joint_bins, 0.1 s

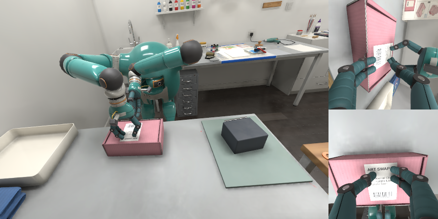R joints 135 45 -92 74 -71 86 -33, 596 -65 890, 1 -1 -100, -3 -100 0, 30, tips 0 -24 146, 12 23 146, -12 24 147. L joints 138 32 -89 124 -128 100 120, 488 -56 916, 83 -3 -56, 56 -2 83, 32, tips 0 25 146, 12 -24 147, -12 -24 146. Torso joints 331. Base. Camera 1035 121 1293, -83 -6 -56, 0 100 -9

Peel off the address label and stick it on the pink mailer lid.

128 128 128 128 128 128 128 74 128 128 128 128 128 128 128 128 128 125 145 137 135 140 120 118 93 128 128 128 128 128 128 128 128 128 128 128 128 128
